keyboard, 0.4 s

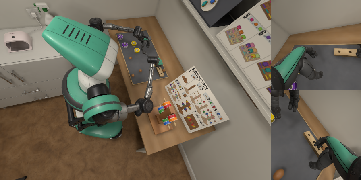R 281 907 670, 0 100 2, 72 -1 70, 61, tips 15 9 124, 23 85 125, 7 85 126, -10 40 66, -21 39 59. L 199 864 830, 11 98 -19, -62 -8 -78, 61, tips 15 -9 125, 24 -85 125, 6 -85 125, -10 -40 66, -22 -39 59. Base. Camera 1783, 12 90 43, 99 -13 0

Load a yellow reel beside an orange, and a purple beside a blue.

R> x1 L> x1 B 15 12 10.2
